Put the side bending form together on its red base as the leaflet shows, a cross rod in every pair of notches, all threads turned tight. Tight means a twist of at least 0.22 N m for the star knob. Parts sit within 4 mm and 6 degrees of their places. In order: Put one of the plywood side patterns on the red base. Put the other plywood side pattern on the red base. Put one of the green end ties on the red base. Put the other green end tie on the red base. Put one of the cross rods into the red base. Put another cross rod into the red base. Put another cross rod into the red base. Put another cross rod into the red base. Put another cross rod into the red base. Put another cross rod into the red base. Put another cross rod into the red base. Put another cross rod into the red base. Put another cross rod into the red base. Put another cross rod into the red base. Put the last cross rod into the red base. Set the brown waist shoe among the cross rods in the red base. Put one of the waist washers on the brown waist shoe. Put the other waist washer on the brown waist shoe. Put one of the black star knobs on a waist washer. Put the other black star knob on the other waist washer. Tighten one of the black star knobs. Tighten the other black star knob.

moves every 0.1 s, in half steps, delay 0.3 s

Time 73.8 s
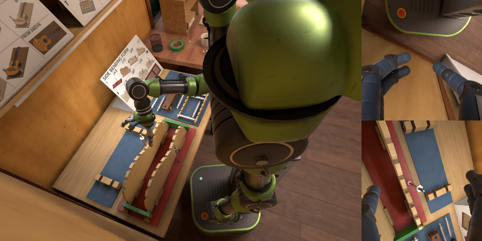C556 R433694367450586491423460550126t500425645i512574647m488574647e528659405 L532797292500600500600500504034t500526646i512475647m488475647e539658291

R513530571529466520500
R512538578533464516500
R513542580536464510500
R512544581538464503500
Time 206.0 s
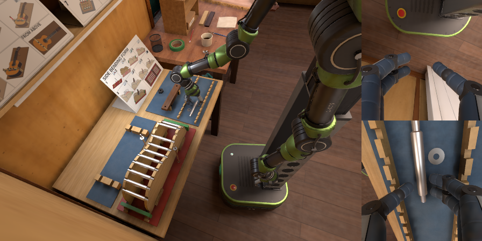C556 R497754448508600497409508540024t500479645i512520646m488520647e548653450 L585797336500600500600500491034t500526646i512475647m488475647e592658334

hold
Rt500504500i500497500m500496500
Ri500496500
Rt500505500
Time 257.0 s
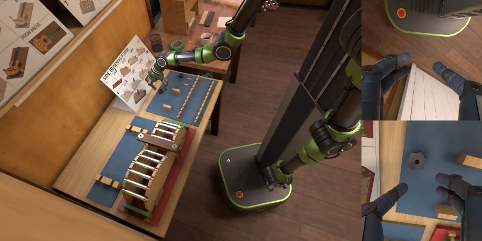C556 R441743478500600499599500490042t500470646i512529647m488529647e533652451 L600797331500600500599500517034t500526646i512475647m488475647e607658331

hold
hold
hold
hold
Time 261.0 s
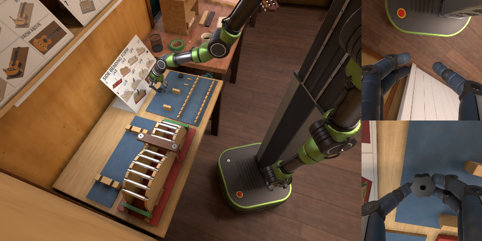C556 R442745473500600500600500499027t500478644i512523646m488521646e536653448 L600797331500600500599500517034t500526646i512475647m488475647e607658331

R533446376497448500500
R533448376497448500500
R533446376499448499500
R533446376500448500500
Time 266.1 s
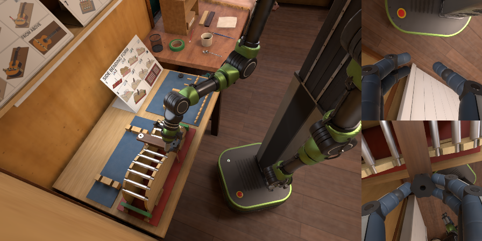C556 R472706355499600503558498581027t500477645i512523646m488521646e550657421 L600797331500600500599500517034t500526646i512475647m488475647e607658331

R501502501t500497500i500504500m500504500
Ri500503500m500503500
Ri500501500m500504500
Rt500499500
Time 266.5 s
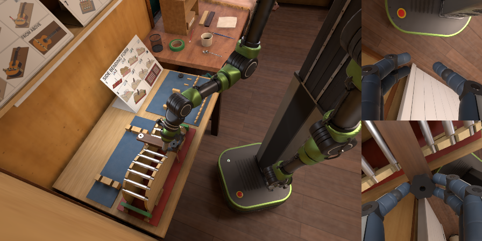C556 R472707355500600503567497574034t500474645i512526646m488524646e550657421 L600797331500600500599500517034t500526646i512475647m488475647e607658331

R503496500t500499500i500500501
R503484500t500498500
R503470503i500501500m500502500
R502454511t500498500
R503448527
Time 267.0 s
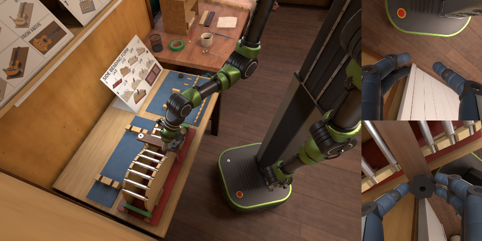C556 R472707355500600503567497574038t500472645i512528647m488527646e550657421 L600797331500600500599500517034t500526646i512475647m488475647e607658331

R503460557i500501500
R503480587500498500500
R503506613500504500500
R503524629500514500500
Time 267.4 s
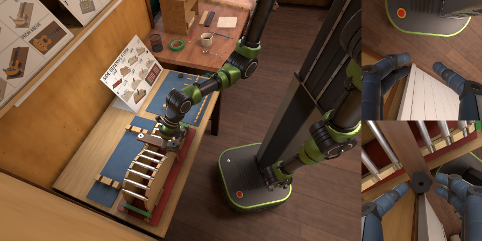C556 R472700357500600503567498574041t500470645i512528646m488529646e551657423 L600797331500600500599500517034t500526646i512475647m488475647e607658331

R506538638500522500500
R506542640500526500500
R506542640500526500500
R504542642500524500500
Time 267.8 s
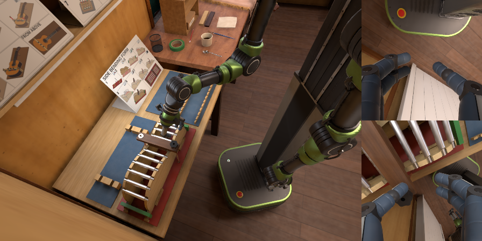C556 R472701374500600503570498572041t500470645i512529647m488529646e558659431 L600797331500600500599500517034t500526646i512475647m488475647e607658331

R504542642500524500500
R504544642500522500500
R506544640501520501500
R504544639501518501500
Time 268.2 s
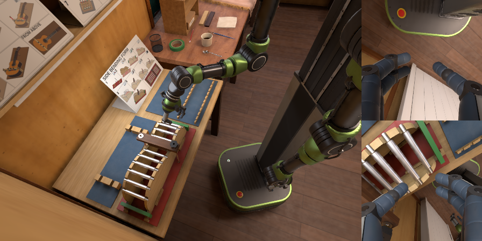C556 R473708396501600502579498561041t500470645i512529647m488529646e568660437 L600797331500600500599500517034t500526646i512475647m488475647e607658331

R504544639501518501500
R504544642500518500500
R504542642500518500500
R504542642500518500500
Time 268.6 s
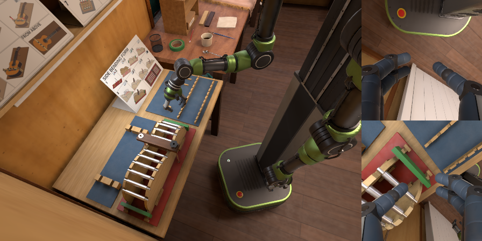C556 R473715419501600502585499552041t500470645i512529647m488529646e574660438 L600797331500600500599500517034t500526646i512475647m488475647e607658331

R503542640501518501500
R503544640501518501500
R503542640501520501500
R503542640501520501500
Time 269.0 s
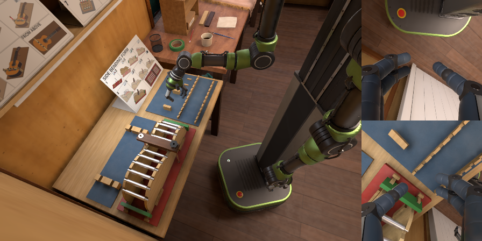C556 R473722441501600501590499544041t500470645i512529647m488529646e574660437 L600797331500600500599500517034t500526646i512475647m488475647e607658331

R504542639500520500500
R503542640500518500500
R506542640500518500500
R504542642501518501500
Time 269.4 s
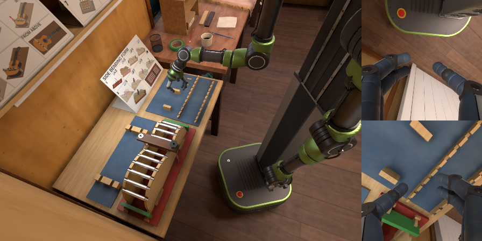C556 R473729463500600500594500534041t500470645i512529647m488529646e568660438 L600797331500600500599500517034t500526646i512475647m488475647e607658331

R506542640501518501500
R504542639503518500500
R505540636501518499500
R504536626500516500500
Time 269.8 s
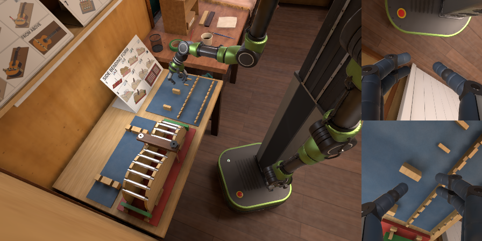C556 R474736485500600499597500524041t500470645i512529647m488529646e559659445 L600797331500600500599500517034t500526646i512475647m488475647e607658331

R503530602500514500500
R503520575501510501500
R504510543
hold
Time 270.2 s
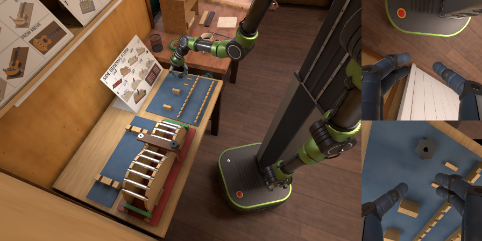C556 R474743506500600499599500515041t500470645i512529647m488529646e550656456 L600797331500600500599500517034t500526646i512475647m488475647e607658331

R503500506
hold
hold
hold
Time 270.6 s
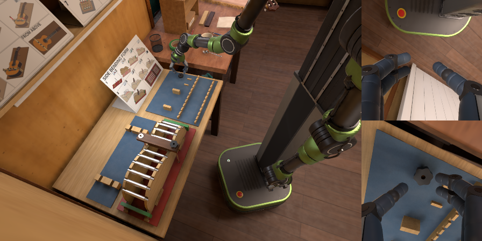C556 R474745514500600499599500512041t500470645i512529647m488529646e548655460 L600797331500600500599500517034t500526646i512475647m488475647e607658331

hold
hold
R502498496
hold
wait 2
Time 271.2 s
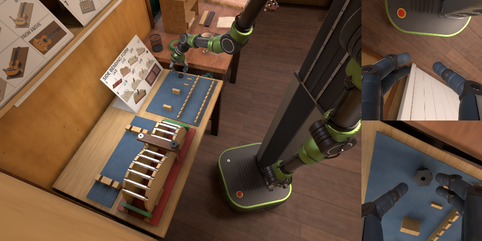C556 R474745514500600500599500512041t500470645i512529647m488529646e548655460 L600797331500600500599500517034t500526646i512475647m488475647e607658331

hold
R500508497
R500520497
R500534497501500499500
R501544499
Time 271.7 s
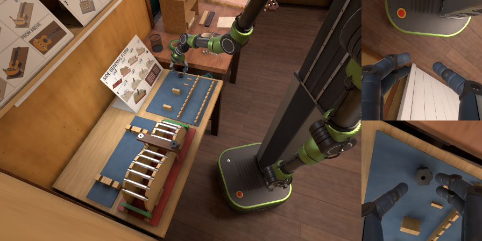C556 R474745514500600500599500512041t500470645i512529647m488529646e548655460 L600797331500600500599500517034t500526646i512475647m488475647e607658331

R501542499
R501534499
R501520499
hold
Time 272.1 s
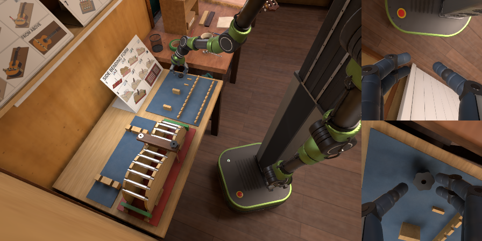C556 R474751513501600500599499512041t500470645i512529647m488529646e545653462 L600797331500600500599500517034t500526646i512475647m488475647e607658331

hold
hold
hold
Rt500504500i500495500m500495500
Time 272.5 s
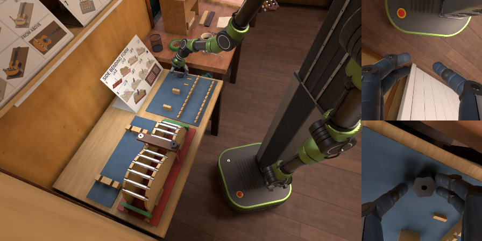C556 R474754513501600500599499512041t500470645i512529647m488529646e543653464 L600797331500600500599500517034t500526646i512475647m488475647e607658331

hold
Ri500495500
Rt500504500i500495500m500495500
Ri500496500m500496500
Rt500504500m500496500
Rt500509498i500492498m500493498
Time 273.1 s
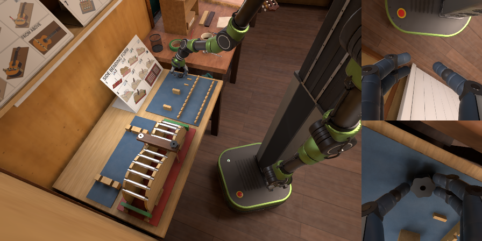C556 R474754513501600500599499512033t500474645i512524647m488525646e543653464 L600797331500600500599500517034t500526646i512475647m488475647e607658331

Rt500519493i500485495m500486495
R501492499t500524490i500481493m500482493 L493500498499498501500
R501478499t500520491i500483493m500484494 L479498495496492501500
R495462483500494500500t500519493i500482494m500483495 L451494488491484502500
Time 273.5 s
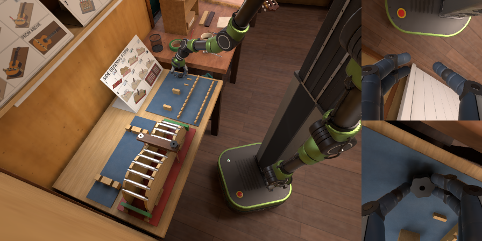C556 R474754513501600500599499512028t500476645i512522647m488522646e543653464 L600797331500600500599500517034t500526646i512475647m488475647e607658331

R488450454500484500500m500484495 L419490479489474502500
R479446420500472500500t500518494 L391484472484464503500
R470446389500460500500 L374478465483458505500
R464448371500452500500t500517494i500483494 L367472464481456503500
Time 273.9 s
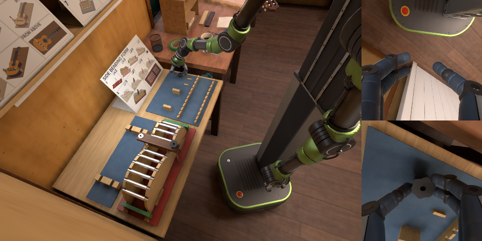C556 R473750511500600500599500515027t500478644i512522646m488522646e546654460 L593796330500600496597501524034t500526646i512475647m488475647e605659331

R462450362499450501500 L367466464481454503500
R463450361499448501500 L367460464483454505500
R463450361497448500500 L370456464484452503500
R462450362499448499500 L371450465484452503500
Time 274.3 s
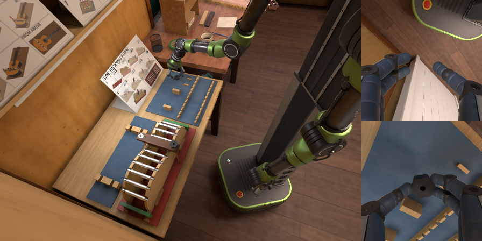C556 R468741493500600501593499537027t500477644i512521646m488522646e550657452 L573792324500599486589507545034t500526646i512475647m488475647e598660330

R460450361499448499500 L373444464486450502500
R460452361499448501500t500517494i500484494m500485495 L379438464489450502500
R459450359499448501500 L379432464490450504500
R462450359499448501500 L381426464491450502500
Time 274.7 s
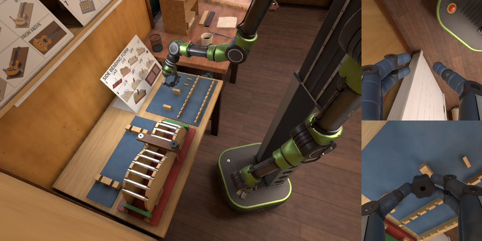C556 R462735474500600501581499559027t500477644i512521646m488522646e551658447 L555786319502598478576512564034t500526646i512475647m488475647e592660330

R460450361497448500500 L384420465491450502500
R460450361497448500500 L389414463493450501500
R460450361497448500500 L391408463496450501500
R460450361499448501500 L396404465497450500500
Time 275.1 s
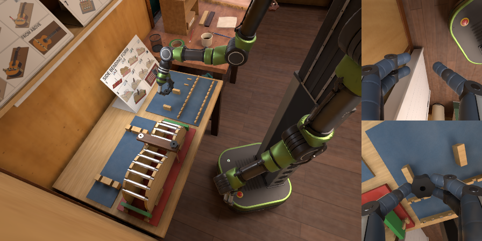C556 R456727452500600501561499579027t500477644i512521646m488522646e549658444 L536775313508596474556517581034t500526646i512475647m488475647e585660328

R462450359500446500500 L398398465499452501500
R462450359500446500500 L404392465500452500500
R460448361499448499500 L410388466503454500500
R460450361497448500500 L415384466504454502500
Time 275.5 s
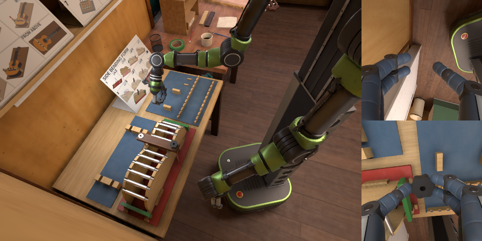C556 R448719427500600501533499594027t500477644i512521646m488522646e540655439 L516759307515596475528520594034t500526646i512475647m488475647e575659325

R460448361497448500500 L419380468506456503500
R460450361499448501500 L426376469507458502500
R463448361499448501500 L432372470508460503500
R463450364500448500500 L439368471508460503500
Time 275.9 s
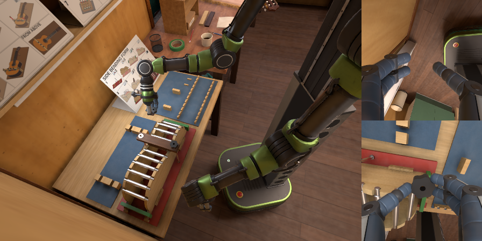C556 R441711405500600501505499600027t500477644i512521646m488522646e528650433 L502741302520596481503518598034t500526646i512475647m488475647e569658322

R464452368500450500500 L445366472510462505500
R470460384499456499500 L452362476511462506500
R478470410497466500500 L458360481511464506500
R487482441497478500500 L463360495511462509500
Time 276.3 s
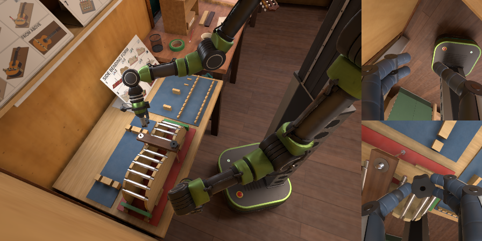C556 R435704384500600501476499597027t500477644i512521646m488522646e515641423 L492720297521597490481514597034t500526646i512475647m488475647e563656318

R494490470 L465366515508460512500
L468388545505456512500
L469420576500454508500
L471458605496452504500
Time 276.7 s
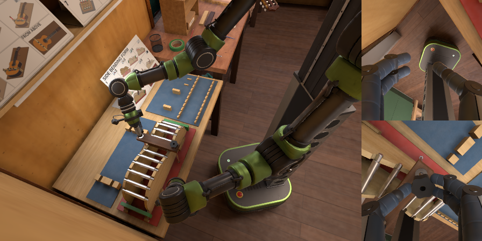C556 R432701371500600500462500592027t500477644i512521646m488522646e507633416 L485699295518598500461507592034t500526646i512475647m488475647e560655315

L473486622490450501500
L475506633489450499500
L476516638487452501500
L479520641487452504500
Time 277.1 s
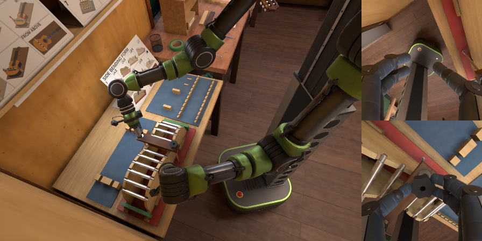C556 R432700371500600500461500592027t500477644i512521646m488522646e506632415 L480689309514599502439507579034t500526646i512475647m488475647e562656320

L480518642487452506500
L482516644490454509500
L483510642494458514500
L487506625496464517500
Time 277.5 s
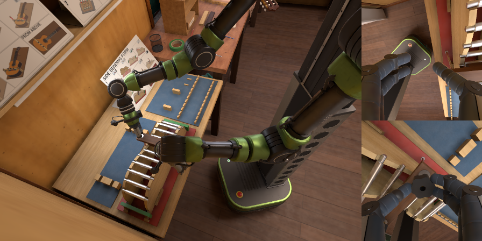C556 R432700371500600500461500592027t500477644i512521646m488522646e506632415 L475692331514599499420512559034t500526646i512475647m488475647e565657327

L491502600499474514500
L495500566499482511500
hold
L501500516
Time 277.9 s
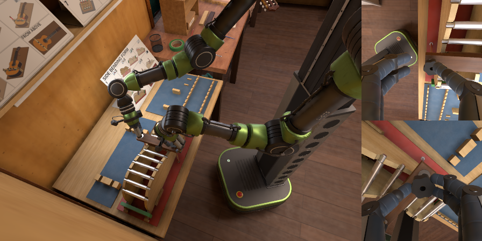C556 R432700371500600500461500592027t500477644i512521646m488522646e506632415 L472694351508600497409508541034t500526646i512475647m488475647e567658332

hold
hold
L503498500
hold
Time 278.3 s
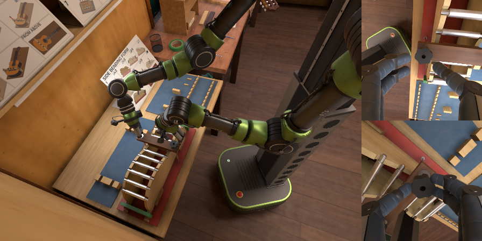C556 R432700371500600500461500592027t500477644i512521646m488522646e506632416 L472694355505600498407506537034t500526646i512475647m488475647e568658333

hold
hold
R504498502 L504498499
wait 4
R501498501501502501500 L503508503t500504500i500496500m500496500
R501500501501506501500t500516495 L501518504
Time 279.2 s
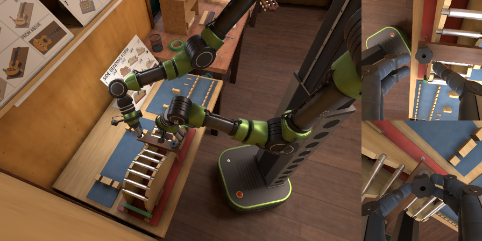C556 R432700371500600500461500592027t500477644i512521646m488522646e506632416 L472694355505600498407506537034t500526646i512475647m488475647e568658333

R501502501503508503500 L500534506t500504500
R500504503503510503500 L498542507
R500504503503512503500 L500546506
R500506503501512501500 L500544503
R501508501501508501500i500485495 L501538501501500501500
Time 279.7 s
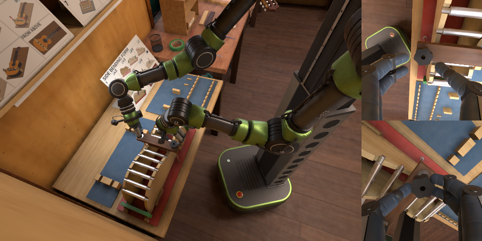C556 R431701371499600501464499593027t500477644i512521646m488521646e507633416 L472697356505600498407506537041t500530646i512471647m488471647e569658333

R501512501501506501500 L501530501t500495500i500504500m500504500
R501516501 L503520500i500505500m500505500
R503518500m500486495 Lt500495500i500505500m500505500
R503518500 Lt500495500i500505500m500505500
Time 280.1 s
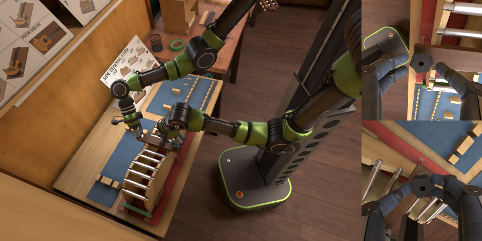C556 R431702372498600502470497595027t500477645i512521646m488521646e508634416 L472705356505600498407505537041t500530646i512471647m488471647e570658333

R503514500 Lt500497499i500502499m500502499
R503510500 Lt500491497i500507498m500506498
Lt500490496i500508497m500507497
Li500508498m500506499
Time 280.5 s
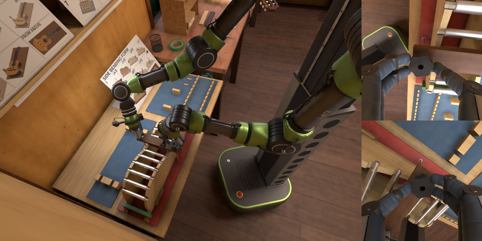C556 R431706372498600502470497595027t500477645i512521646m488521646e508633416 L472706356505600498407505537031t500524646i512476647m488477647e570658333

Lt500489497i500509498m500506499
Lt500487496i500511497m500508498
Lt500488496i500510497
R501502501500506500500 L501498501500508500500t500487496i500511497
R501502501500534500500t500515495i500486495 L501498501500544500500t500488496i500510497
R501502501500568500500 L503498500500588500500m500507498
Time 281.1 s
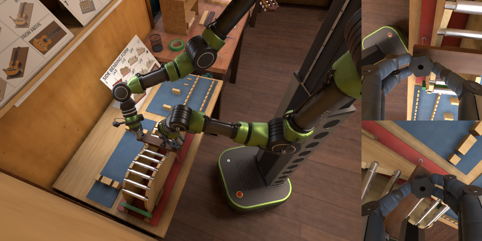C556 R431706372498600502470497595027t500477645i512521646m488521646e507633416 L472706356505600498407505537028t500523645i512477646m488479646e570658333

R501502501500596500500t500514496i500487496m500487496 L503498500500622500500
R501502501500610500500 L501498501500638500500t500486496i500511497m500508498
R501502501499616501500 L501498501501644501500t500485495i500512497m500509497
R501502501500616503500m500488496 L501498501503646500500t500483494i500514496m500511497
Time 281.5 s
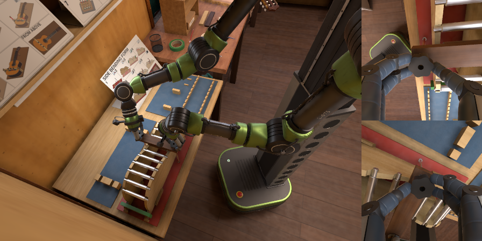C556 R431706372499600503497497600027t500477645i512521646m488521646e512637417 L472706356504600496426506567028t500523645i512477646m488480646e568658332

R503502503500616503500 L501498501503648500500
R503502503501612501500t500511497i500491497m500491497 L501498501503642500500t500488496i500510497m500508497
R503502503499586501500t500504499i500497499m500497499 L500496503503608500500t500496499i500504499m500503499
R503502503499554501500t500499500i500501500m500501500 L500496503501566499500t500501500i500499500m500499500
